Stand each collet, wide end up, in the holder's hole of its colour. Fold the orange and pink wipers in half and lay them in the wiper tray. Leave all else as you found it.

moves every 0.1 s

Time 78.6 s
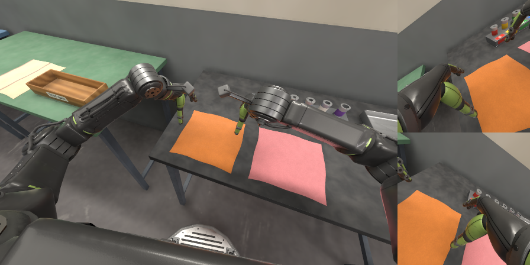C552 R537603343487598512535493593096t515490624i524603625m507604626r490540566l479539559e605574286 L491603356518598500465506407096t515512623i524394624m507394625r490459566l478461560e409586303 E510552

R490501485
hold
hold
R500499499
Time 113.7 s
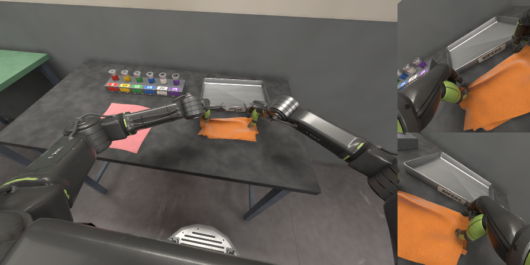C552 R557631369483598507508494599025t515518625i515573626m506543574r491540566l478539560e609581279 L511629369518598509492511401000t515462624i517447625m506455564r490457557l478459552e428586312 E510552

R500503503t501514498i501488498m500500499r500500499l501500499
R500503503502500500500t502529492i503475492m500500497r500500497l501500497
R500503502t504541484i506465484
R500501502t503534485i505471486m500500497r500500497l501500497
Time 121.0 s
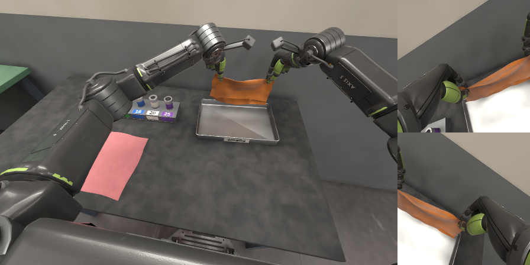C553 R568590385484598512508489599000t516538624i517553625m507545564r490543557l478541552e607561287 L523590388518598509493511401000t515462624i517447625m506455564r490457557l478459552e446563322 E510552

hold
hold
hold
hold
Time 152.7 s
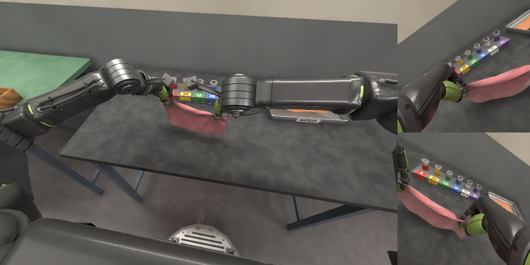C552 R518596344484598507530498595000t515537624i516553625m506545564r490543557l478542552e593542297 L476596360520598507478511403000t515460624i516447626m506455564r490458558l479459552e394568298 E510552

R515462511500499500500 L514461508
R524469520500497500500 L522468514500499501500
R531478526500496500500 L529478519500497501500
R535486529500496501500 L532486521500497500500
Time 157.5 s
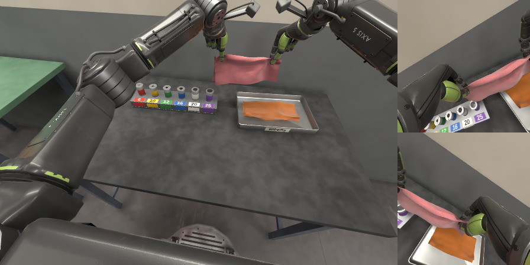C552 R567573390483598503509498600000t515537624i516553625m506545564r490543557l478542552e595539291 L523573395518598509491511401000t515460624i516447626m506455564r490458558l479459552e448552322 E510552

B530442501
B529444501
B527448501
B524453501
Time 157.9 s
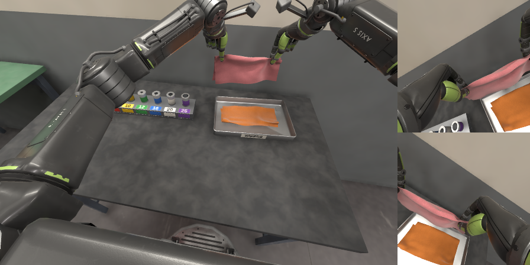C553 R567574390483598503510499600000t515537624i516553625m506545564r490543557l478542552e595539291 L522573394518598509491511401000t515460624i516447626m506455564r490458558l479459552e447552321 E510552

B520459500
B517467500
B513476501
B508485501
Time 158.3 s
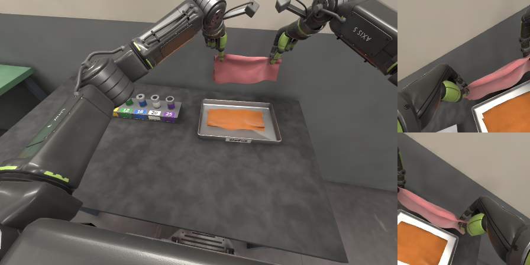C553 R566573390483598503509499600000t515537624i516553625m506545564r490543557l478542552e596539292 L521573394518598509491511401000t515460624i516447626m506455564r490458558l479459552e448552322 E510552

hold
hold
hold
hold
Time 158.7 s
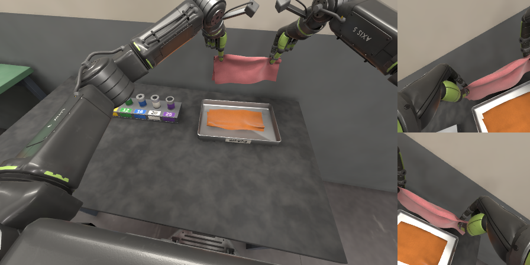C552 R567573390483599503509498600000t515537624i516553625m506545564r490543557l478542552e599539293 L522573394518598509491511401000t515460624i516447626m506455564r490458558l479459552e451552323 E510552

hold
hold
hold
hold
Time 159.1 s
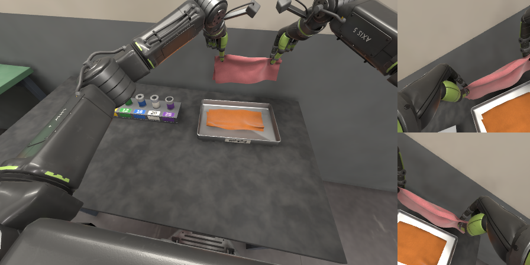C553 R567574390483598503509499600000t515537624i516553625m506545564r490543557l478542552e598539292 L522573394518598509491510401000t515460624i516447626m506455564r490458558l479459552e451552322 E510552

hold
hold
hold
hold
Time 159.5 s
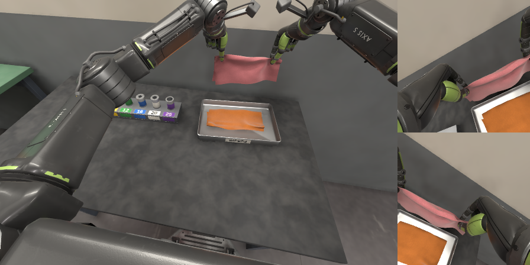C553 R567573390483598503509498600000t515537624i516553625m506545564r490543557l478542552e599539292 L522573394518598509491511401000t515460624i516447626m506455564r490458558l479459552e451552323 E510552

hold
hold
hold
hold
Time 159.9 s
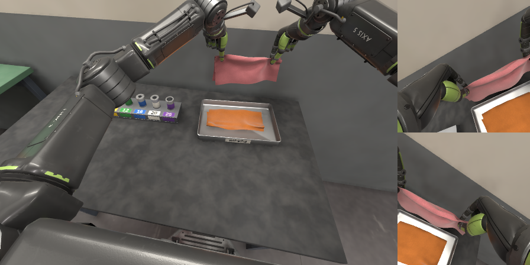C553 R567573390483598503509498600000t515537624i516553625m506545564r490543557l478542552e599539292 L522573394518598509491511401000t515460624i516447626m506455564r490458558l479459552e451552323 E510552

hold
hold
hold
hold
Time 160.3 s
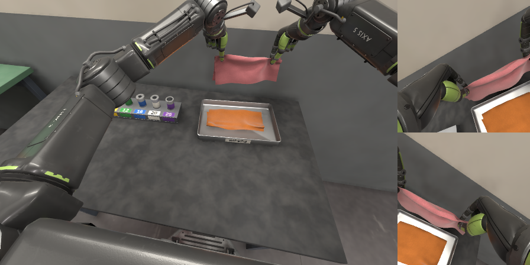C553 R567573390483598503509498600000t515537624i516553625m506545564r490543557l478542552e599539292 L522573394518598509491511401000t515460624i516447626m506455564r490458558l479459552e451552323 E510552

hold
R499511498 L499511498
R499524497 L499524497
R500533497 L500533497
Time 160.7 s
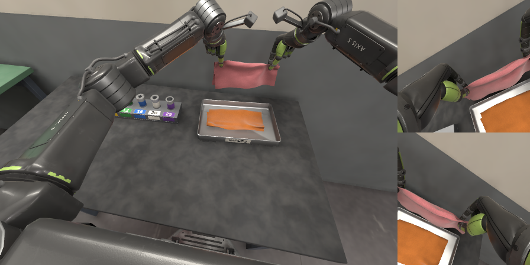C553 R567581390483598503509499600000t515537624i516553625m506545564r490543557l478542552e600542292 L522580394518598509491511401000t515460624i516447626m506455564r490458558l479459552e450555323 E510552

R500535497 L500535497
R500536497 L499537497
R499536496 L499536496
R498534492 L499534492e495517497
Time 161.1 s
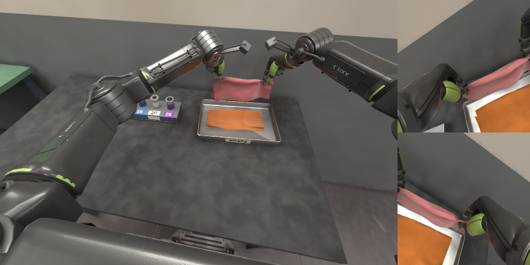C553 R567597388483598503509499600000t515537624i516553625m506545564r490543557l478542552e602549291 L523597393518598509491510401000t515460624i516447626m506455564r490458558l479459552e448565321 E510552

R498532487 L498532487
R497527481500499500500 L497527481
R497523476 L497523477500499500500
R497521474 L497521475
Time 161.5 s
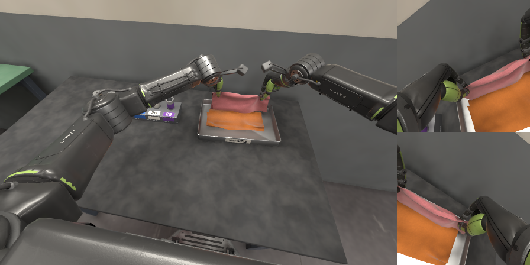C553 R567609380483599503509498600000t515537624i516553625m506545564r490543557l478542552e608555286 L522609384518598509491511401000t515460624i516447626m506455564r490458558l479459552e444573320 E510552

R497521473 L497521474
R496521474 L497521474
R496520474 L496521475
R496521474 L497521474
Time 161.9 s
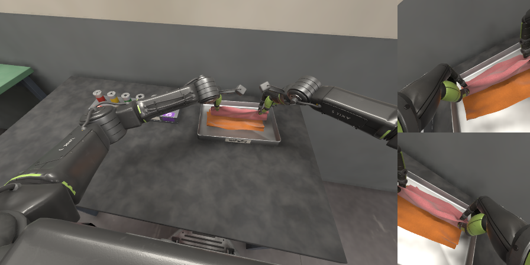C552 R566619369483598503509498600000t515537624i516553625m506545564r490543557l478542552e614559280 L521619373518598509491511401000t515460624i516447626m506455564r490458558l479459552e438580317 E510552

R497521474 L496521475e491511494
R497519476 L497519477
R497515480 L498515480
R498508489 L498509488
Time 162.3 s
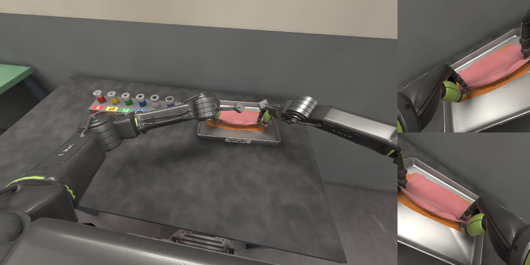C552 R565627360483599503509498600000t515537624i516553625m506545564r490543557l478542552e618563275 L520627364518598509491510401000t515460624i516447626m506455564r490458558l479459552e435585314 E510552

hold
R499499499
hold
hold
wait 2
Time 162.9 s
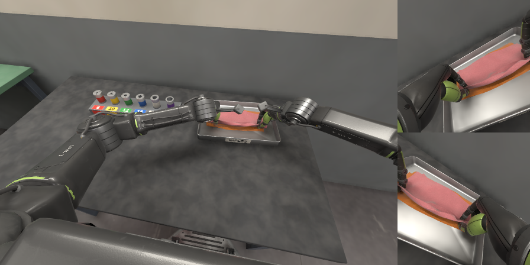C552 R565628359483599503509499600000t515537624i516553625m506545564r490543557l478542552e618563275 L520627364518598509491510401000t515460624i516447626m506455564r490458558l479459552e435586314 E510552

Ri501495498m500500501r500500501 L499499498t500493498i501508498
R499499497t500500499i500501499m500499503r500499502l501499502 L499499497t500500499i500501499m500501503r500500502l501500502
R499499495t500492500i499510500m500499504r501497504l500499503 L498499495t500509500i499491500m500500505r500500504l500501503
R498498492t500488501i499515501m500499508r500498507l501498506 L498499492t500514500i498483500m500501508r500501504l500502506
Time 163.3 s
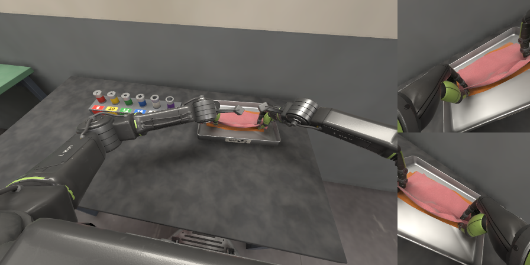C552 R565628358483599503509499600002t515534624i516558625m507544567r490541560l479541554e619563274 L520627362518598509491510401000t515464624i516443625m506456568r490458560l479460555e434586313 E510552

R498494488t500488501i499514501 L498495487t500514500r500503504l500501505
R498489484m500500505r500500504l500499504 L498489484t500508500i499491500m500501504r500501504l500501504
R498478487t500497500r500500502 L498478488m500500502r500501503
R498467493m500500502 L498467494t500503500i500498500r500500502
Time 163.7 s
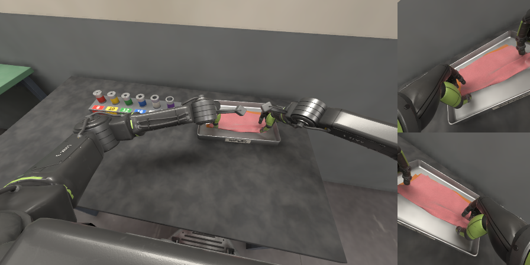C552 R564621353483598503509498600017t515525625i515569625m507543573r490540565l478539559e622561271 L520620357518598509491511401017t515475624i515431626m506457573r490460565l478461560e433585314 E510552

R501460498r500500501 L496459498m500500501r500500502e499480509
R504457500t500495500i500505500 L493456501t500505500i500495500e497477509
R511457502500500500500t500489500i500510500 L487457507t500510500i500490500e493477507
R519459504t500495500i500505500 L481460511t500505500i500495500
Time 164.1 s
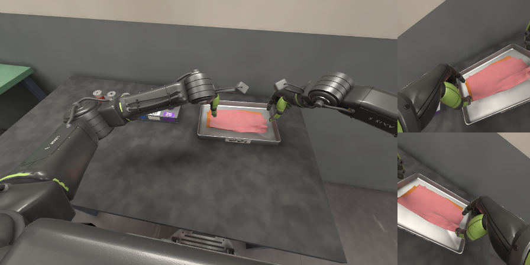C552 R568603354483598503509498600027t515518625i515576625m507543575r490540566l478539559e624553269 L515602360518598509491510401027t515482624i515423626m506457574r490460566l478461560e431576317 E510552

R524462506t500487500i500513500 L477463513t500512500i500488500
R525465506t500496500i500504500 L476465514t500504500i500496500
R520471505t500487500i500513500 L479472512t500512500i500488499
R515478504 L485479509i500492500
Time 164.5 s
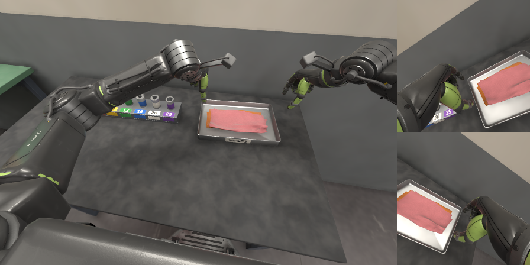C552 R578589357483598503509498600042t515508625i515586626m507543575r490540566l478539559e626548266 L506589365518598509491510401042t515492624i515414625m506457574r490460566l478461560e425569317 E510552

R508488502 L492488504i500493500
hold
R499499499
hold
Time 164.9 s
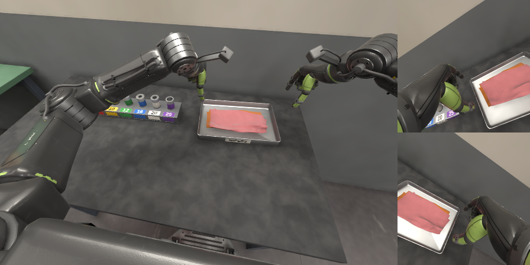C552 R580587357483598503509498600049t515503625i515591626m507543575r490540566l478539559e626547265 L505587366518598509491510401049t515497624i515409626m506457574r490460566l478461560e424567317 E510552

hold
hold
hold
hold
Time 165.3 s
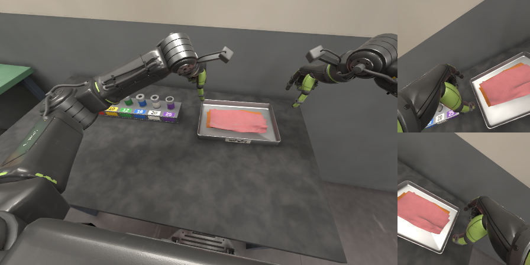C552 R580587357483598503509498600049t515503625i515591626m507543575r490540566l478539559e626547265 L505587366518598509491510401049t515497624i515409626m506457574r490460566l478461560e424568317 E510552

done
